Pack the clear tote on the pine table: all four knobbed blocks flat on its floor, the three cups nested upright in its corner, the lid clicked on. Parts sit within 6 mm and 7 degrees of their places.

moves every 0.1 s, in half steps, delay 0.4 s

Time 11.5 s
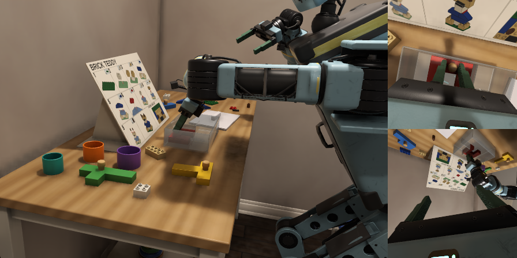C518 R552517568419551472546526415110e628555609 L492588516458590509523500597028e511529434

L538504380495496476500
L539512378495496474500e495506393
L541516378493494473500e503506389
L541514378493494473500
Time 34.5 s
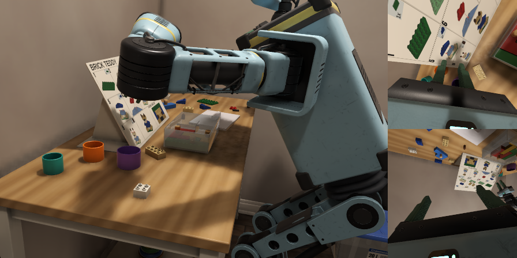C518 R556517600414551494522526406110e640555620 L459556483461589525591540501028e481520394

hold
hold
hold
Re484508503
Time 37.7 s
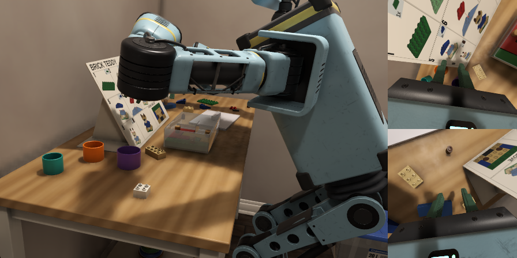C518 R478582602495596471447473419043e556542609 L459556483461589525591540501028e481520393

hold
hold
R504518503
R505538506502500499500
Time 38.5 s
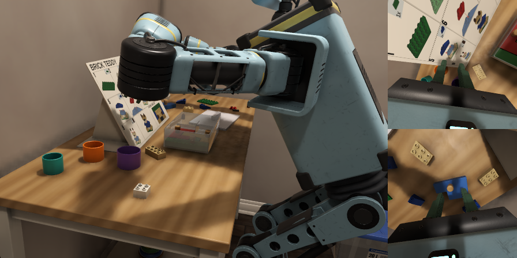C518 R474580617500600500432500427043e549534605 L459556483461588525591540501028e481520393

R500518500
hold
hold
R500500500500500500460
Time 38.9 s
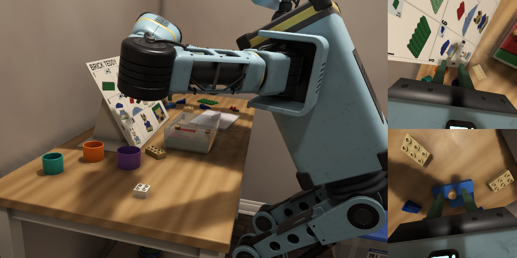C518 R475591618501600500432501427043e550539604 L459556483461589525591540501028e481520393

R500500500500500500460
R500500500500500500460
R500500500500500500473
hold
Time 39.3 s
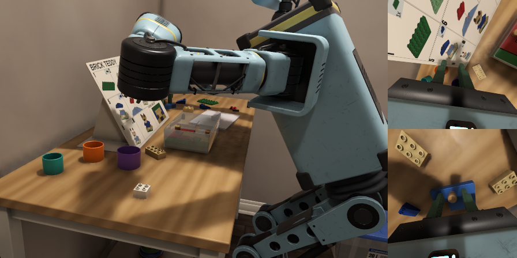C518 R475594618501600501432501427043e550540604 L459556483461589525591540501028e481520393

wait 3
R500474500
R501444497500496500500
R506416486500476500500
R514408469500452500500
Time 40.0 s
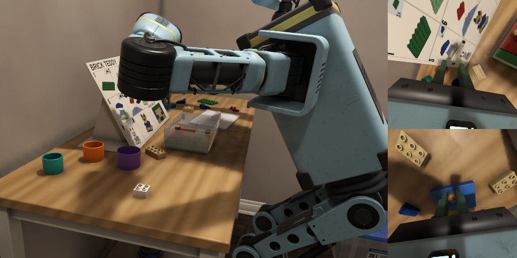C518 R475594618501600501432501427019e550540604 L459556483461589525591540501028e481520393

R525428450502434499500
R532456433501422497500
R534482428499418498500e522494523
R532494429499418498500e522482523
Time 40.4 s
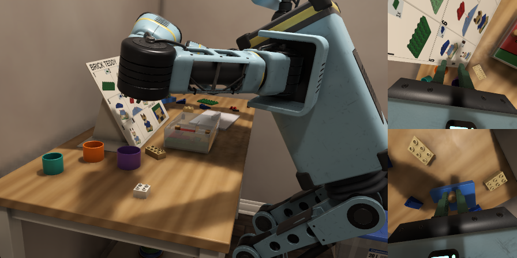C518 R475586617501600501435501424019e551536606 L459556483461589525591540501028e481520393

R533500431499418498500e517486516
R532500433499416498500e512496510
R529502437499416498500
R527502438498418496500
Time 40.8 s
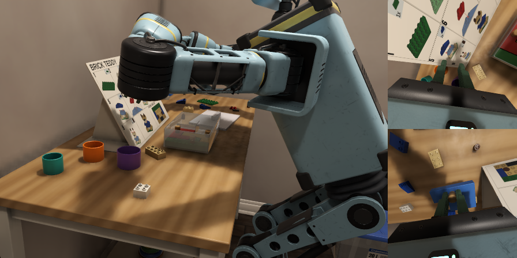C518 R480572605500600502481502402019e556533611 L459556483461589525591540501028e481520393

R527502438499418498500
R527502438497416499500
R526500440499418498500e498480501
R526500440499418498500e495476498
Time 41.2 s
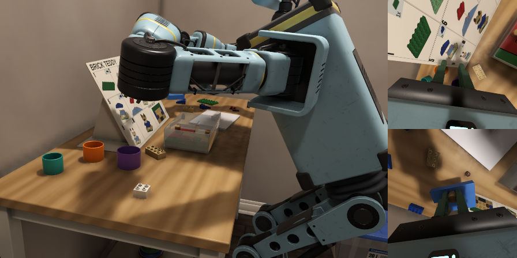C518 R488572589499600502549502413019e559531614 L459556483461589525591540501028e481520393

R526500439499418498500e494488496
R527502438499418498500
R527500438499418498500
R529498437499418498500
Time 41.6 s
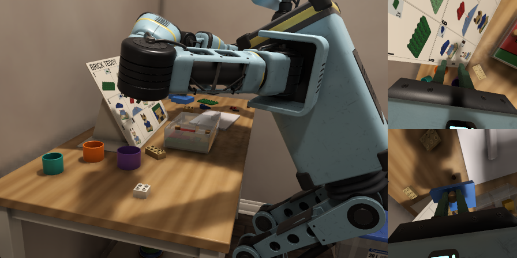C518 R494572575499600501591501459019e559530614 L459556483461589525591540501028e481520393

R530500434499418498500
R529500432499418498500
R532502429499418498500
R535502425499420498500
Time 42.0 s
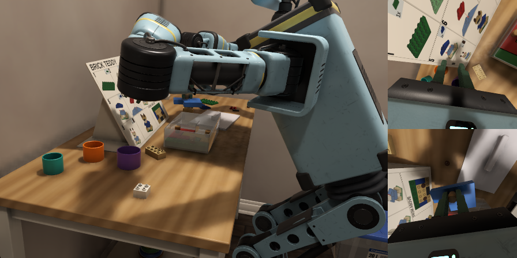C518 R499572562499600500598501520019e556529612 L459556483461589525591540501028e481520393

R534502423499426498500
R532504429499436498500
R526510445499458498500
R517512463499480498500
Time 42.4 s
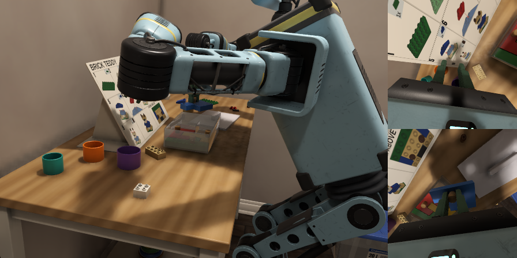C518 R506572547500600500567501574019e551529607 L459556483461589525591540501028e481520393

R508506480500492500500
R503502492500498500500
hold
hold
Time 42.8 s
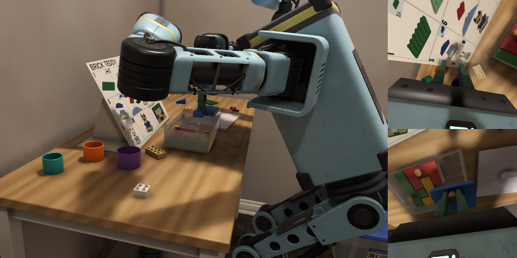C518 R512573533501600499529500596019e545531600 L459556483461589525591540501028e481520393

hold
R496500502498500501500
R495502503
R496506502499502503500
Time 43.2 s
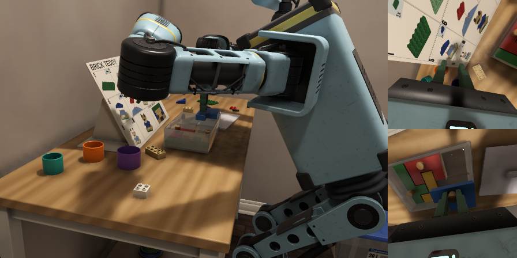C518 R514574529501600499523500597019e544531598 L459556483461589525591540501028e481520393

R500508500
R500510500500500500500
R500512500
R500510500
hold
